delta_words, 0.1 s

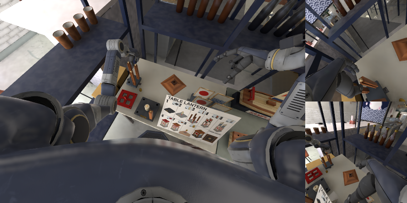R 293 346 294, -50 87 -2, -4 0 100, 96, tips 15 -12 123, 24 105 124, 6 106 125, -10 40 67, -22 39 60. L -131 580 559, 0 100 0, -40 0 -92, 36, tips 15 -21 124, 24 -72 125, 7 -72 125, -10 -40 66, -22 -39 59. Base. Head 8 67. Camera 806, 0 92 39, 100 0 0

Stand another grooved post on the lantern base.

R right 0t500500500m499500500r500500500l500500500 L down 25 near 1 tipaway 0 open 1t500501500m500500500r500500500l500500499 B500500500
